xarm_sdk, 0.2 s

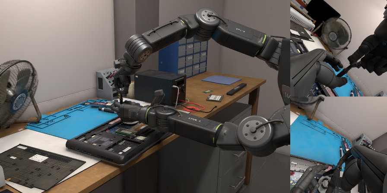R 662 -243 141, 0 0 -100, 43 -90 0, 4, tips 15 27 90, 15 49 92, 5 38 53, -9 36 47, -18 35 43. L 662 -235 110, 23 -97 0, -97 -23 0, 23, tips 13 -22 105, 20 -57 106, 5 -57 105, -8 -34 55, -18 -33 50. Camera 730 846 450, -14 -95 -28, -99 14 0
right.set_servo_cartesian([661.9, -243.5, 140.5, -179.8, -0.3, 25.2])
right.set_gripper_position(43)
right.move_thumb(14.5, 26.8, 89.9)
right.move_index(15.1, 49.2, 91.8)
right.move_middle(5.3, 37.5, 53.0)
right.move_ring(-8.9, 35.6, 47.0)
right.move_little(-18.2, 34.7, 42.5)
left.set_servo_cartesian([662.3, -234.8, 109.8, -30.8, -89.7, 133.9])
left.set_gripper_position(240)
left.move_thumb(12.9, -21.8, 104.9)
left.move_index(19.6, -57.4, 105.6)
left.move_middle(5.0, -57.0, 105.2)
left.move_ring(-8.3, -33.9, 55.5)
left.move_little(-18.0, -32.9, 49.9)

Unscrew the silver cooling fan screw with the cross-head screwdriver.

right.set_servo_cartesian([661.6, -243.2, 143.2, -179.8, -0.3, 25.2])
right.set_gripper_position(0)
right.move_thumb(16.7, 41.3, 82.6)
right.move_index(18.2, 35.4, 83.9)
right.move_middle(5.3, 37.6, 52.9)
right.move_ring(-9.1, 35.8, 46.8)
right.move_little(-17.6, 34.0, 43.1)
left.set_servo_cartesian([662.6, -235.0, 109.6, -30.7, -89.7, 133.8])
left.set_gripper_position(245)
left.move_thumb(12.8, -21.9, 104.9)
left.move_index(19.6, -56.5, 105.5)
left.move_middle(5.0, -56.4, 105.2)
left.move_ring(-8.4, -34.5, 55.1)
left.move_little(-17.8, -32.9, 50.0)
